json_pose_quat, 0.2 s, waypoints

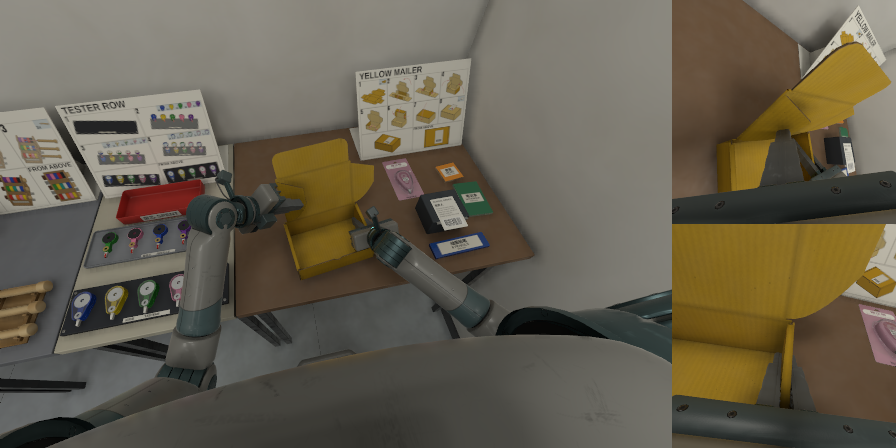R 569 -182 22, 76 10 -64, 13 -99 1, 9. L 566 -2 167, 45 -61 -65, 9 -69 71, 0. Base. Head -12 58. Camera 119 -15 764, 52 -11 -85, -21 -98 0
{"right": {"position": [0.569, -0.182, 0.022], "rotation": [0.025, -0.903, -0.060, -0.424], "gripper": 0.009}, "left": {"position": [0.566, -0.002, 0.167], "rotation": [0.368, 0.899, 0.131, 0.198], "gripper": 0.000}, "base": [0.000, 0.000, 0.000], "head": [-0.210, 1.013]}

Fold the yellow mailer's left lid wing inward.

{"right": {"position": [0.569, -0.185, 0.008], "rotation": [0.022, -0.886, -0.046, -0.462], "gripper": 0.004}, "left": {"position": [0.525, 0.048, 0.177], "rotation": [0.382, 0.897, 0.126, 0.186]}}
